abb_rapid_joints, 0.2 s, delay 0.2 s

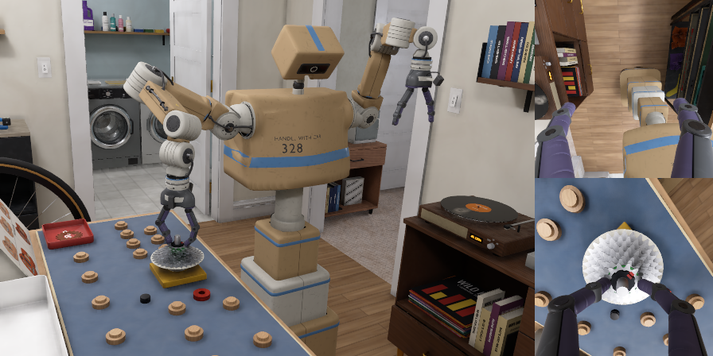R joints -10 119 -7 114 -61 18 76, 269 -520 974, 0 0 -100, 72 70 0, 35, tips 0 -25 146, 0 26 147. L joints 162 -3 -146 73 -81 81 -138, 360 193 1274, 0 0 -100, 0 -100 0, 126, tips 0 75 146, 0 -74 147. Torso joints 517. Base. Camera 1430 -945 1540, -82 49 -30, 50 87 5
T_ROB_R: MoveAbsJ [-9.6,119.0,-7.2,114.5,-60.8,18.0,76.0], vmax, fine, tool0;
T_ROB_R: g_MoveTo 34.7;
T_ROB_R: Set_thumb [0.0,-25.5,145.6];
T_ROB_R: Set_index [0.0,25.9,146.6];
T_ROB_L: MoveAbsJ [161.7,-2.9,-145.8,73.4,-81.2,81.4,-137.7], vmax, fine, tool0;
T_ROB_L: g_MoveTo 126.1;
T_ROB_L: Set_thumb [0.0,74.5,146.0];
T_ROB_L: Set_index [0.0,-74.0,146.5];
Set_torso [516.5];
Set_base [0.0,0.0,0.0];

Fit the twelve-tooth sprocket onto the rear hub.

T_ROB_R: MoveAbsJ [-8.3,119.6,-7.3,114.7,-61.5,19.1,76.0], vmax, fine, tool0;
T_ROB_R: g_MoveTo 50.1;
T_ROB_R: Set_thumb [0.0,-34.4,145.9];
T_ROB_R: Set_index [0.0,34.1,146.5];
Set_base [-0.1,-0.1,0.0];
